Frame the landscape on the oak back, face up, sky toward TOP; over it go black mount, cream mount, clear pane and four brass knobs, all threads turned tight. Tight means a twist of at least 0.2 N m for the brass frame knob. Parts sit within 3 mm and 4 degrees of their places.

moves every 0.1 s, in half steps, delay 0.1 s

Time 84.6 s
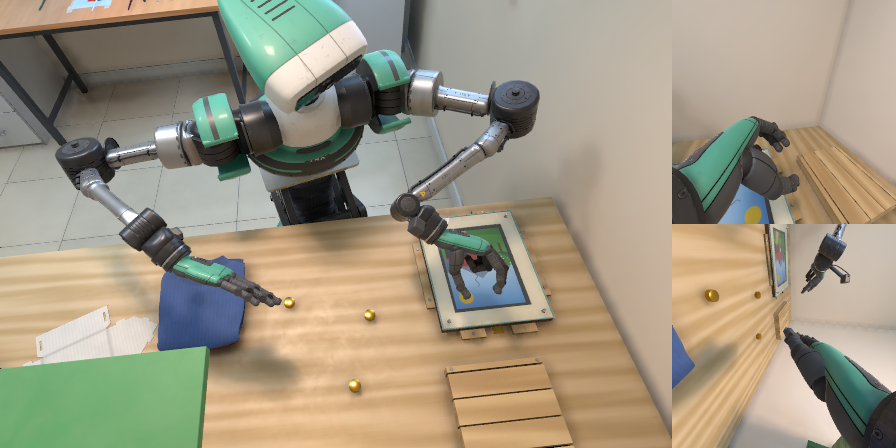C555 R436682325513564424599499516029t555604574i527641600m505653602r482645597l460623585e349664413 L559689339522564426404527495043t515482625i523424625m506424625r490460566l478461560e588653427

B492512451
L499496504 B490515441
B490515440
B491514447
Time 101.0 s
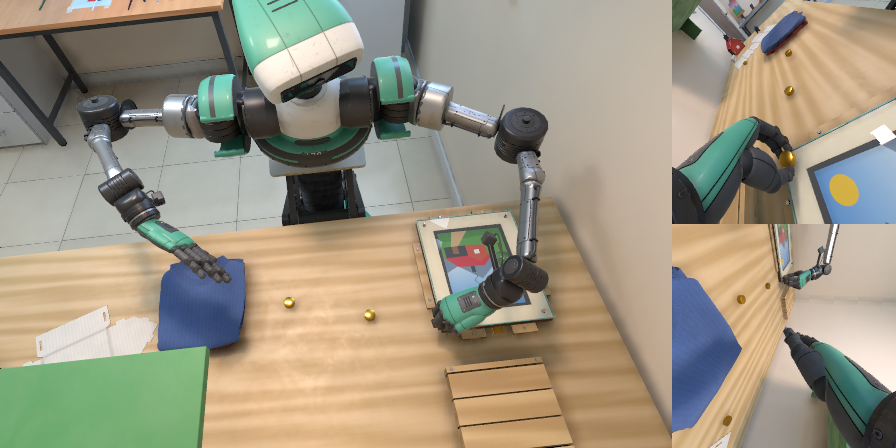C555 R410682344494564423600499491029t555604574i526641600m505653602r482645597l460623585e346664451 L549720336501600499600500509015t513469624i524437625m506440625r490457556l478459551e591665416

L498504507504622499500t506480493m500506497e411496406
L498502507504622499500
L499500506502622500500e416494436
L499500506504620499500i498509497m500504499e427484454
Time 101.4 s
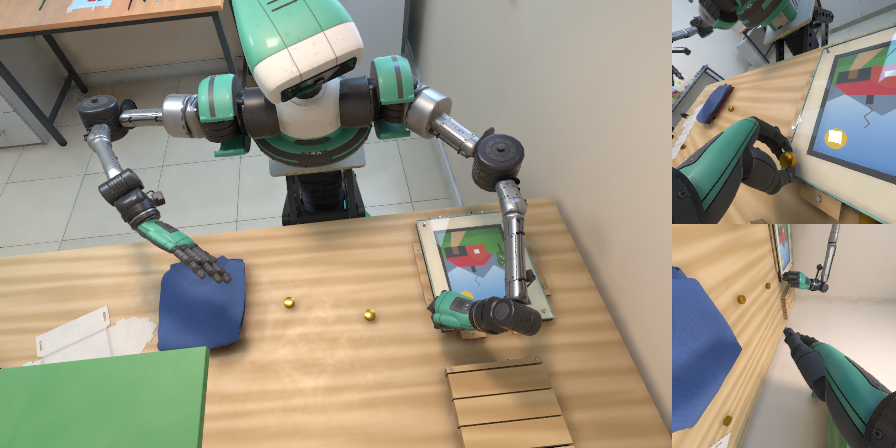C555 R410682344494564424600499491029t555604574i526641600m505653602r482645597l460623585e346664451 L548720337500600499571499429015t514470624i524438624m506442624r490457556l478459551e574664398

L499498506504588499500
L501500506504540499500
L501500504502510500500
hold
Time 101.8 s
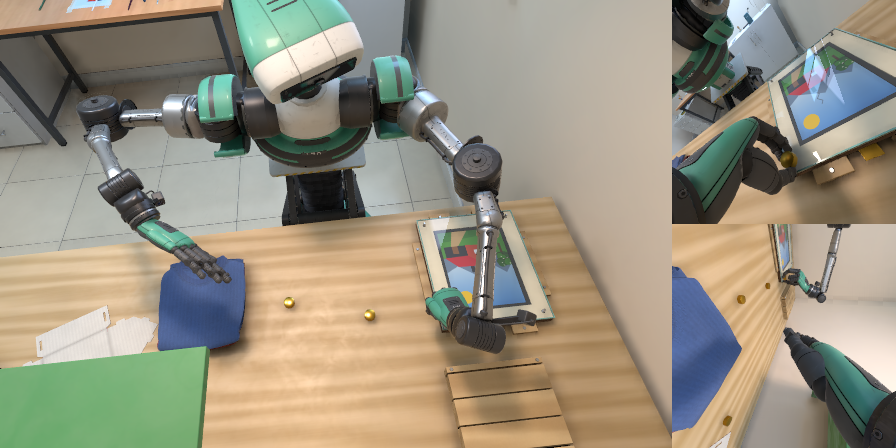C555 R410682344494564424600499491029t555604574i526641600m505653602r482645597l460623585e346664451 L548720337499600500518500402016t516471624i523438624m506442625r490457556l478459551e564662392

Lt503481494i499509497m500503499
Lt501491498i500504499m500501500
L501500504500496500500t500501500i500499500m500499500
L505500503500464500500t500501500e515496509
L509500502500420500500t500501500i500498500m500498500
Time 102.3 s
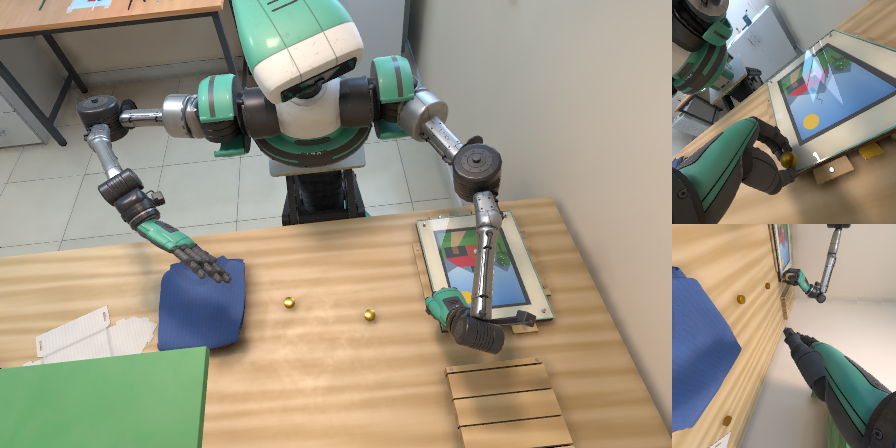C555 R410682344494564423600499491029t555604574i526641600m505653602r482645597l460623585e346664451 L548720337500600500518500402017t515472624i523437625m506442625r490457556l478459551e564662392

L508500500500390498500t501501500i500497500m500497500
L507500502500380500500t501502499i500496500m500496499e583500562
L505500503498378500500t501503499i500496500m500492499r500502503l500500503
L502500501498376500500t500502500m500492500r500503504l500501503
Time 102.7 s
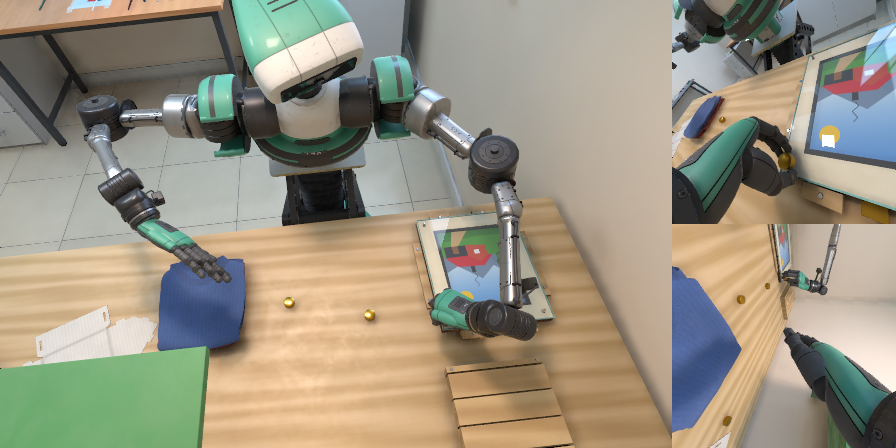C555 R410682344494564423600499491029t555604574i526642600m505653602r482645597l460623585e346664451 L549720337501600500576499435024t515474624i523434625m506437625r490457556l478459551e575662399

L500500502498376500500t500500501m500493500r500501505l501502506e582490599
L499500502499378502500i501498501m500498501r500501503l500501504
L499502502499384502500t500497500r500500506l501501505
L499502502499394502500t500499500r500500502l500500502
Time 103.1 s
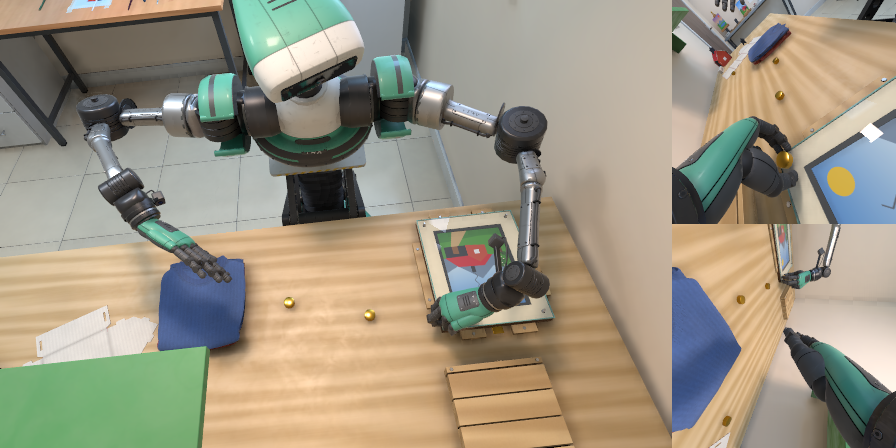C555 R410682344494564423600499491029t555604574i526642600m505653602r482645597l460623585e346664451 L549720338501600500599499517031t515476625i523432625m506429625r490459561l478460556e592661418

L498502500498402500500m500503499r500500502l500500502e525484560
L500502500498410500500t501500500m500506499r500500502l500500501
L502502501498414500500m500507499
L502502501498416500500m500507499
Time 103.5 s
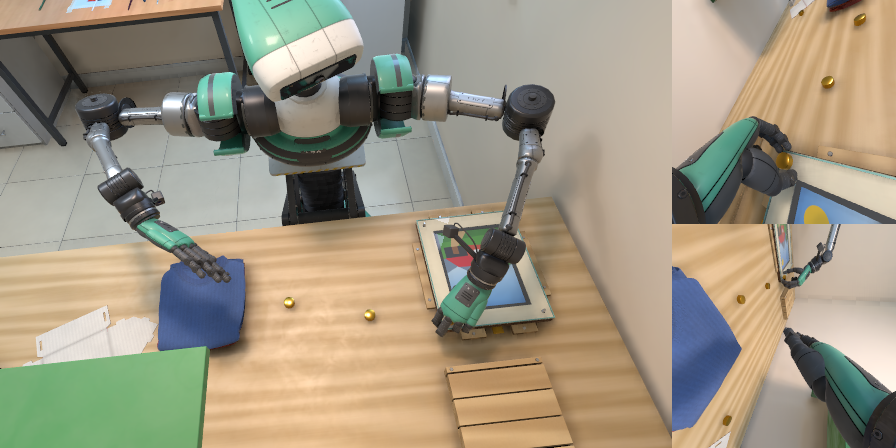C555 R410682344494564423600499491029t555604574i526642599m505653602r482645597l460623585e346663451 L548720338501600501564499577031t515475625i524431625m506427626r490460564l478461559e598658431

L498502500498416500500e503508505
L500502500500414498500m500505498
L502502500500406498500i499502500
L500500498500394498500
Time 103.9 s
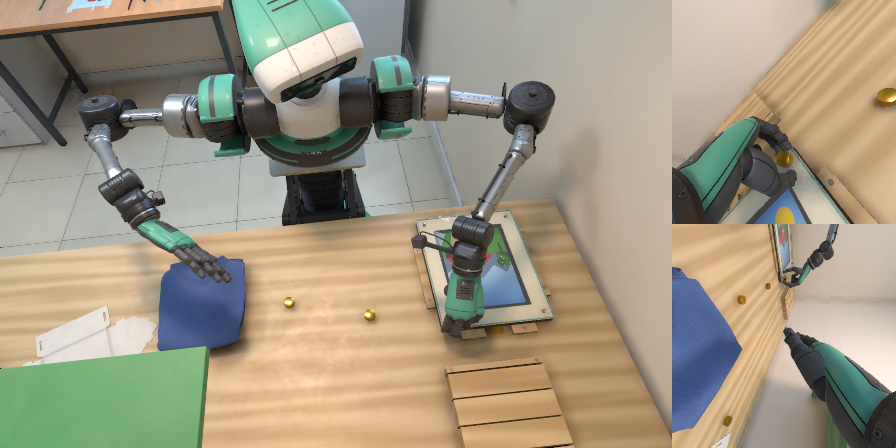C555 R410682344494564424600499491029t555604574i526642599m505653602r482645597l460623585e346664451 L548720338500600501509499600030t513475624i524430625m506430626r490460566l478461560e599659432

L498500500498382499500t502500500
L498500500500378498500m499506498e446484406
L500500502500378498500m499509497
L501500506501376498500m498512497e431494410
